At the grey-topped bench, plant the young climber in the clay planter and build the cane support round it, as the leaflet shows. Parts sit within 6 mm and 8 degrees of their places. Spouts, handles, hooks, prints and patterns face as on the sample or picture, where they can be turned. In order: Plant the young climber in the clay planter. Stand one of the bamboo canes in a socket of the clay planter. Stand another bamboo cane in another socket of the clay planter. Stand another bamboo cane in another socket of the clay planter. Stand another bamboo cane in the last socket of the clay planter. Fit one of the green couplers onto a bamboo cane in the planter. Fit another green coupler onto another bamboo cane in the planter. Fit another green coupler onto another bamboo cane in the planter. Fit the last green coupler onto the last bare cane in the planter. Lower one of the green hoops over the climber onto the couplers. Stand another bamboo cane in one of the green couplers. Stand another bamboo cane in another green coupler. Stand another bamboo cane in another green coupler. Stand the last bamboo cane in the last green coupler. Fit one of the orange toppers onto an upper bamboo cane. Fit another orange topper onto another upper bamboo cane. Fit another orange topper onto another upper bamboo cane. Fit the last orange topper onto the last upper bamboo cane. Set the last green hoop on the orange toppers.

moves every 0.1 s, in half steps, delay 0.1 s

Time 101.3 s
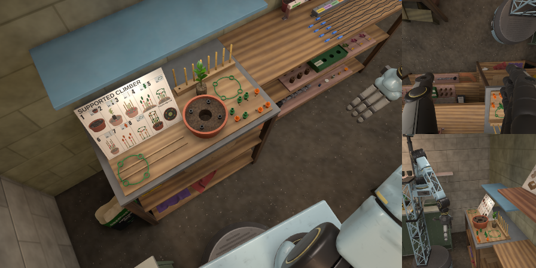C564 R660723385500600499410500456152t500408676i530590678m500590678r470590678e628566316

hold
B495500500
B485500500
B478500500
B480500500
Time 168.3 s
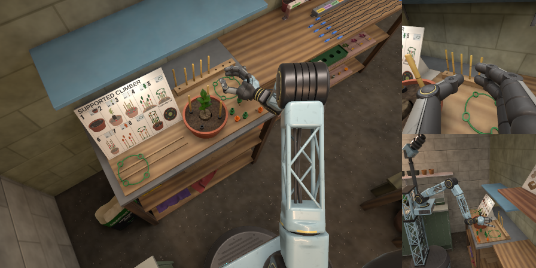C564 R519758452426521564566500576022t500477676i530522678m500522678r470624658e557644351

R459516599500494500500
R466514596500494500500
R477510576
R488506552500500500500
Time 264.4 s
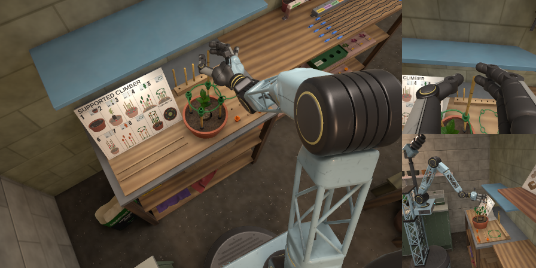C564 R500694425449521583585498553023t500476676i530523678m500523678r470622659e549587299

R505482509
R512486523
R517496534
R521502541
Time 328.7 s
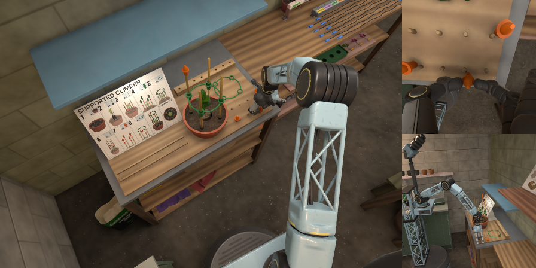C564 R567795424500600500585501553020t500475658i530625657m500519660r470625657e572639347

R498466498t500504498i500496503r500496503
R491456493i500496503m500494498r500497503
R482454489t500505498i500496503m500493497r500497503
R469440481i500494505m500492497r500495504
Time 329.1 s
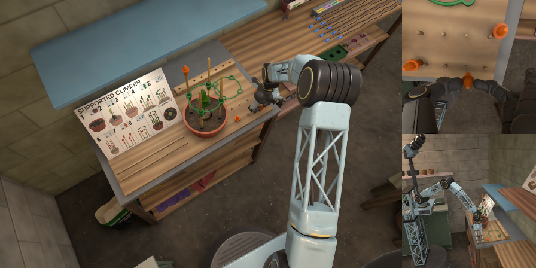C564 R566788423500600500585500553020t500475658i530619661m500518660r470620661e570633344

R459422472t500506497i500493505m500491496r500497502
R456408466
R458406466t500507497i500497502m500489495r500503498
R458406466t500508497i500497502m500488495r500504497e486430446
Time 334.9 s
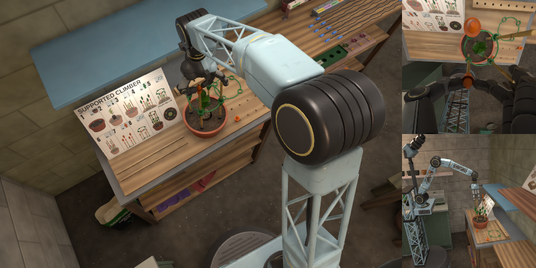C564 R491700392501600500585499553020t500475657i530595676m500519659r470595676e541587297

R502520502
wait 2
R500522500
R500524500
R500526500
hold
R502526500
hold
R502526500498500498500
hold
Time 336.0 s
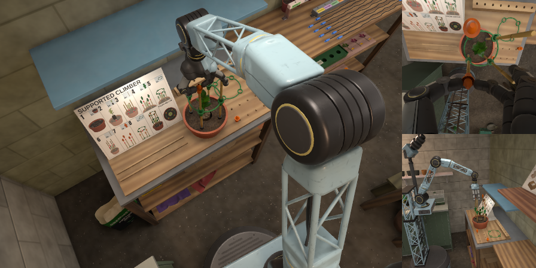C564 R491700392501600500585499553020t500475657i530595676m500519658r470595676e540587298

Rt500512495m500482492
R500518500t500504499m500493498
R500508500t500499500m500499500
R500500500m500500501
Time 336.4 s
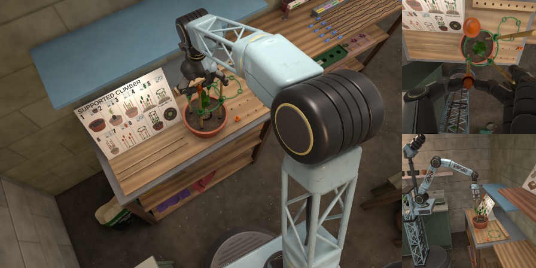C564 R491700392502600499585499553020t500475656i530595676m500519658r470595676e540587298

R502496500m500501501
R502494500t500498500
R500492500t500496500i500502499m500504500r500502499
R500478500t500493501i500512494m500509501r500512493
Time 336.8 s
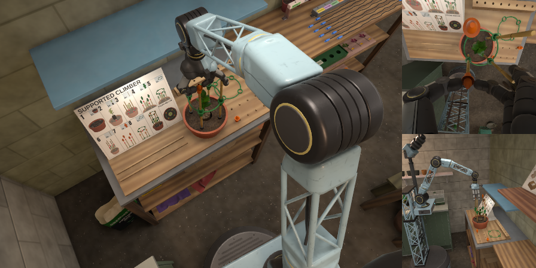C564 R492700392502600499585499553022t500474657i530595676m500520659r470595676e540587297

R502462500t500494501i500517491m500509501r500517491
R504452499i500516490m500507501r500516490
R510456498i500515490r500516489
R533470501500498500500i500512491r500513490
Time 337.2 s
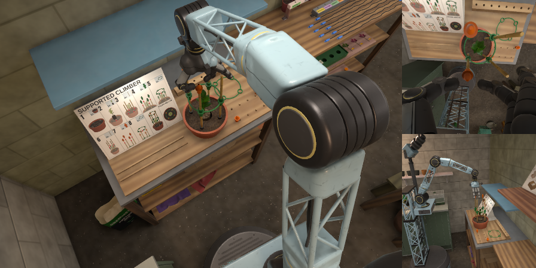C564 R492691392502600499585499553038t500468657i530612666m500529660r470612667e541585294

R557488501502494502500i500509493
R580512504502492502500i500506495r500504496
R592534508502492502500r500502498e538494494
R591550512502492502500
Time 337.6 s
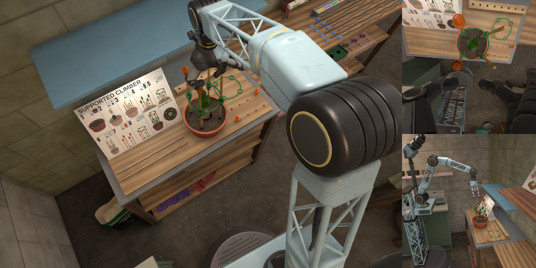C564 R505691393501600501583499556040t500467657i530624658m500530660r470623658e548583291

R585560515502490502500r500501499
R575568517502488502500
R570576522502488502500
R564580524502488502500
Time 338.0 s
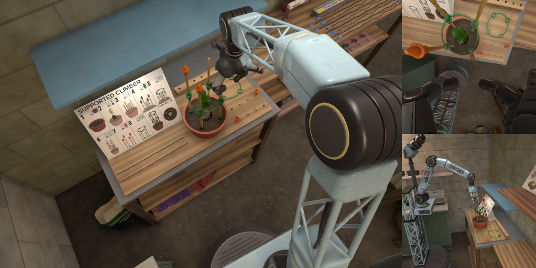C564 R523704396499600502578499563040t500467657i530624657m500530660r470624657e554585295

R559584525502488502500
R551586527502488502500
R545590528502488502500e527534555
R537594529502490500500e525540559
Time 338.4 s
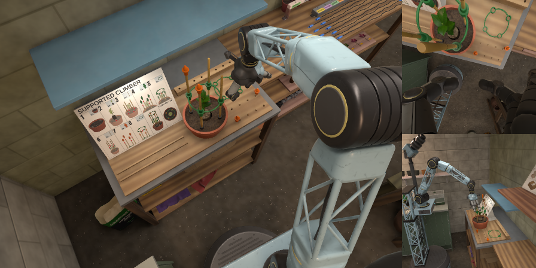C564 R535723402497600503571500570040t500467657i530624657m500530660r470624657e559591306

R531596530502490500500
R523598529502488500500
R519598530502490500500
R512598528500490500500
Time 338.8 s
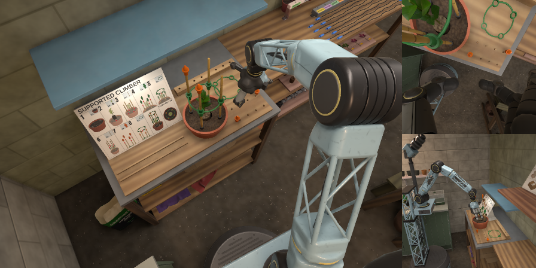C564 R541744408497600502565500576040t500467657i530624657m500530660r470624657e563602320

R506600527500490498500
R497602523500490498500
R487600518500492498500e493566558
R479596507499492496500e486562551
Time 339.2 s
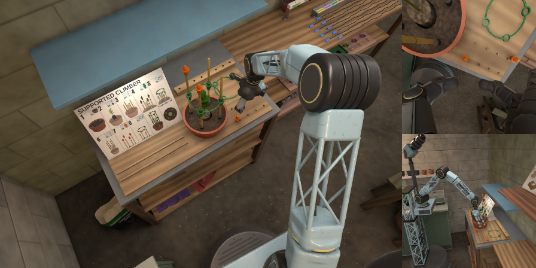C564 R542766413498600501559501581040t500467657i530624657m500530660r470624657e562617334

R471588498499492496500e476554542
R470566490500494498500e474536526
R478542487
R490518489
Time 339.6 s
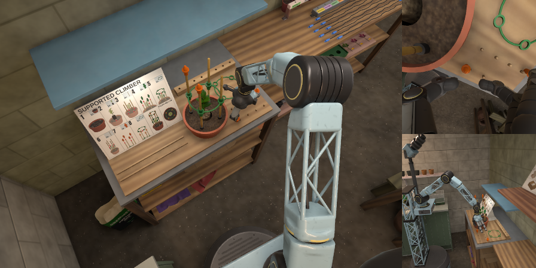C564 R537783413500600499555501583040t500467657i530624657m500530660r470624657e558625341

hold
hold
hold
R498500500
hold
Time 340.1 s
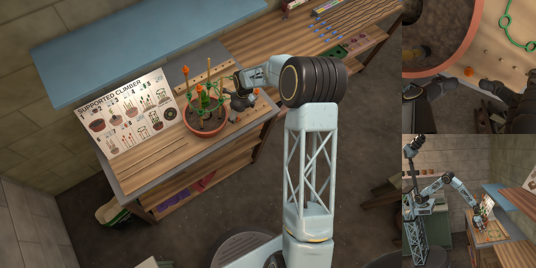C564 R536784412500600500555500583040t500467657i530624657m500530660r470624657e557626341

hold
hold
R502516500500498500500
R502532500
R500540500
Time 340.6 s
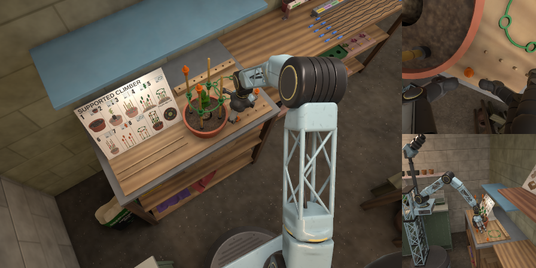C564 R536786412500600500555500584040t500467657i530624657m500530660r470624657e557628342

R500536500
R500534500
R500528500
R500516500
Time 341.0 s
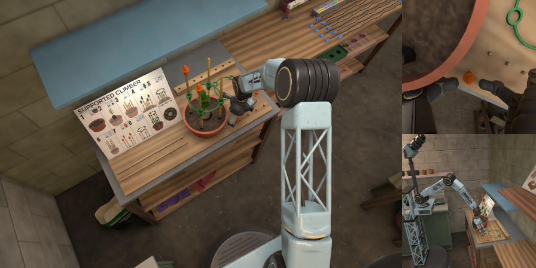C564 R536794412500600500554501584040t500467657i530624657m500530660r470624657e556633345

hold
R500500500
hold
Rt500502500m500498500
Rt500506500m500495500
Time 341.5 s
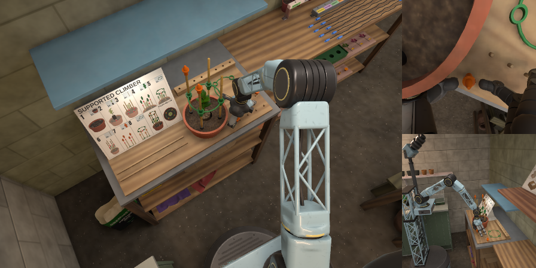C564 R536796412500600500554500584040t500467657i530624657m500530660r470624657e556633345

hold
Rm500495500
Rt500503500m500495500
Rm500495500
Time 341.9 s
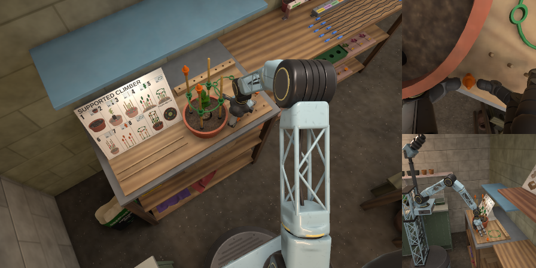C564 R536796412500600500554500584030t500472658i530624657m500525660r470624657e556633345

Rt500503500m500495500
Rt500504500m500495500
Rt500504500m500495500
Rt500502499i500498502m500495498r500498502
